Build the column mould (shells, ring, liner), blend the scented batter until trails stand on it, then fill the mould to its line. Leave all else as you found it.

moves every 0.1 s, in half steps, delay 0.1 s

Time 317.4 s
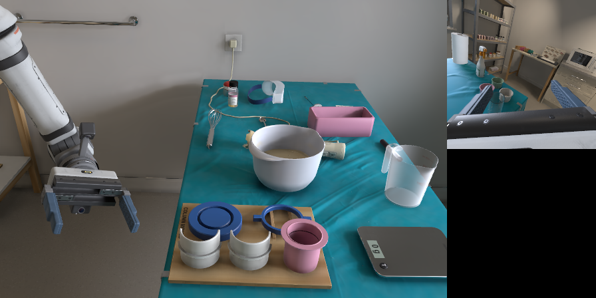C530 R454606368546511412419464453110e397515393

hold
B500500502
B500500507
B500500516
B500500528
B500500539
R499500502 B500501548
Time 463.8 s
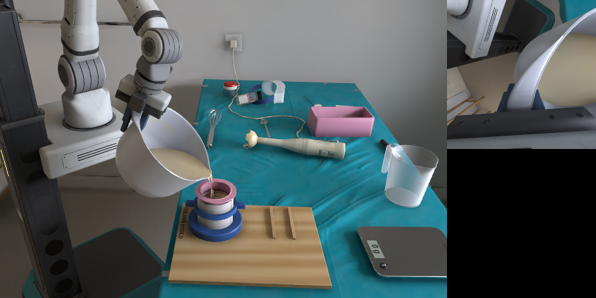C530 R447613462462592507590539481024e417506515

hold
hold
hold
hold
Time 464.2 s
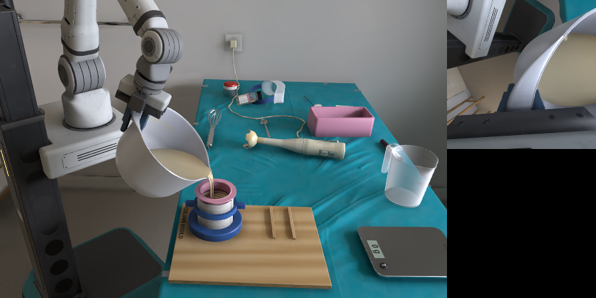C530 R447613462462592507590539481024e417506515

hold
hold
R499498502499500493500
R497504503498500490500
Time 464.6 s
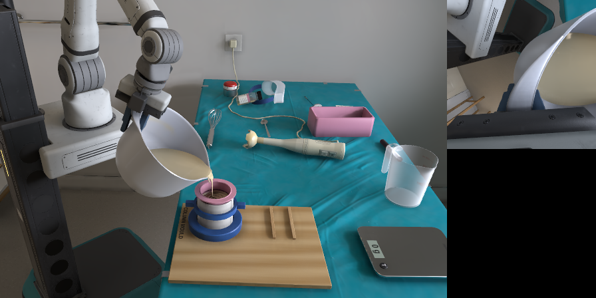C530 R447613462462592507590538481024e417506515

R493508501498500486500
R492510503497500483500
R490508502497500483500
R488504503496500485500
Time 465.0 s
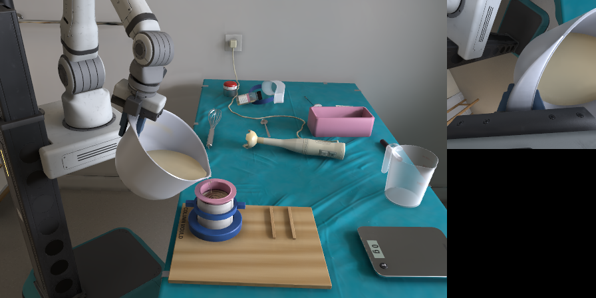C530 R444617462469595506593531481024e414505516

R488500503497502488500
R489498504497502488500
R495494502
hold
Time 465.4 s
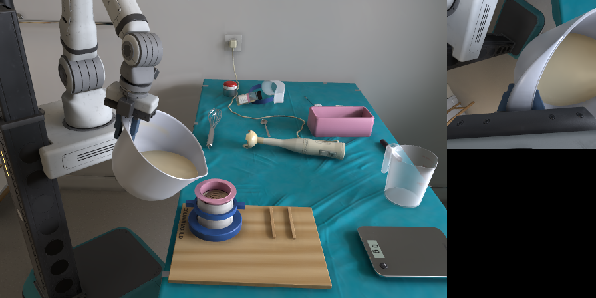C530 R442618463474596505594526480024e411504518

hold
hold
hold
hold
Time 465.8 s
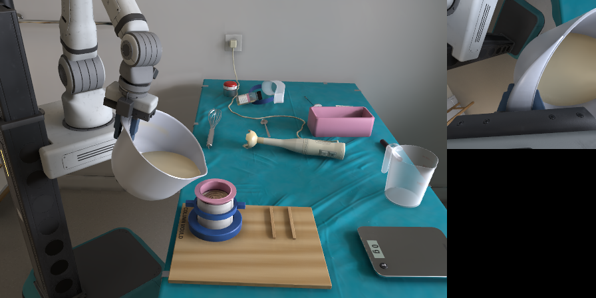C530 R442618463474596505594527480024e411504518

R497494501498498490500
R494496504497498488500
R490496508497500483500
R494494513496498479500
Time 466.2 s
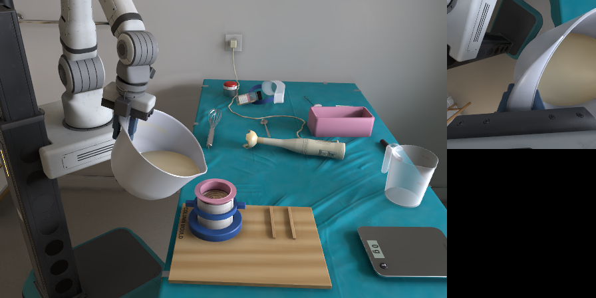C530 R441618464478598504596522480024e409503520

R519488526500492476500
R547482541501486478500
R571478552500482480500
R581474554499482482500
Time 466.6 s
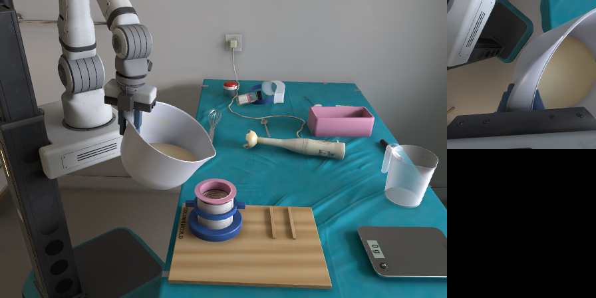C530 R448617471490599504599510490024e406502526

R585472556502480481500
R587474555502480481500
R590478554503480479500
R592484550503480479500
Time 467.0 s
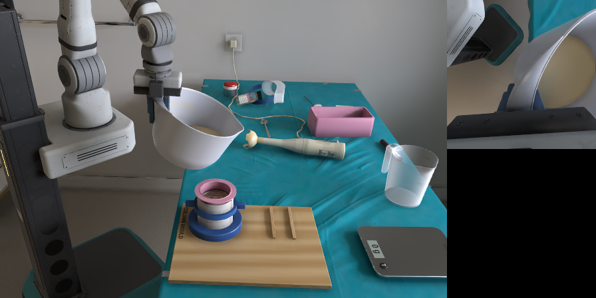C530 R466613483499600505600501505024e407502529

R594494544503478479500
R595506538503478479500
R595520532503478479500
R592530524505478478500
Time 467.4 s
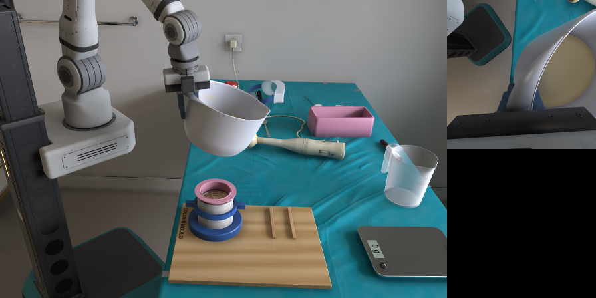C530 R485616491508599507597491521024e415503527

R589542516505480480500
R586548508505480480500
R583552505505480480500
R582554504505480480500
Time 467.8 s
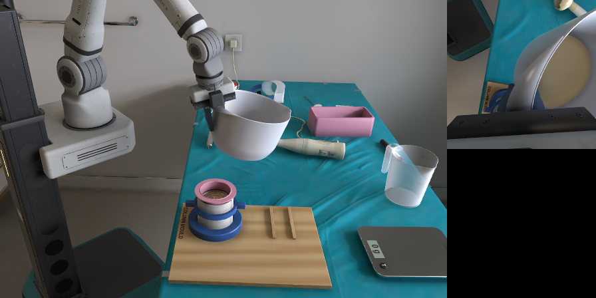C530 R503627494516598512591481536024e430509520

R580556503505480480500
R581554501505480480500
R581554501506480481500
R578554502506482481500
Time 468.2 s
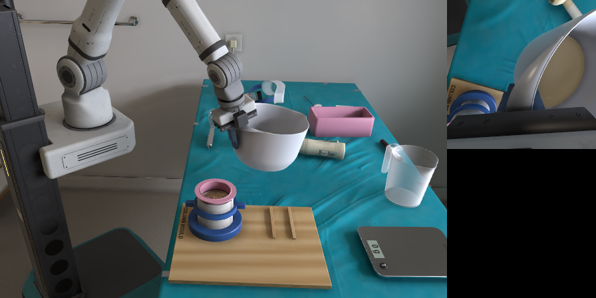C530 R519641494523596516583472548024e446518514

R574554502506482481500
R563552502506484483500
R543548502504490486500
R525542503505494489500
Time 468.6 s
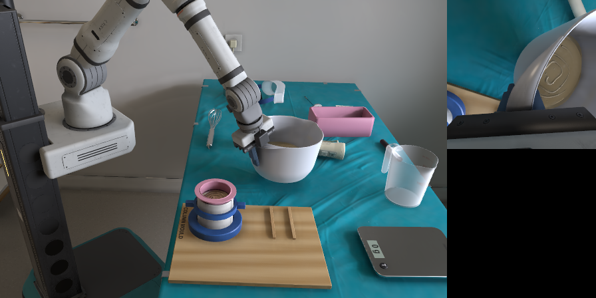C530 R532654495528594520575465556024e458529509

R511530500
R502518501
R500508500
R501500503
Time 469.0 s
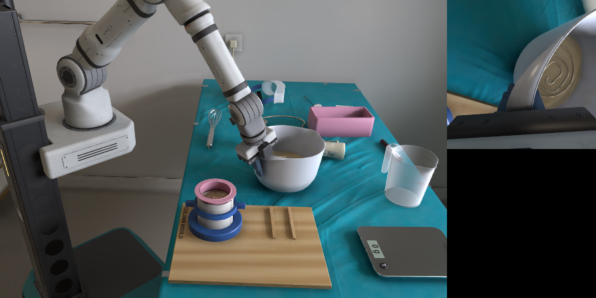C530 R533660495529593521574464557024e462533507

R502498501
hold
hold
R501502503504500502529
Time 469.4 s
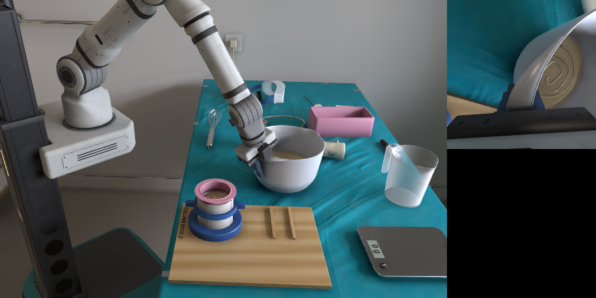C530 R533660495530593522573463557024e462533507

hold
hold
hold
hold
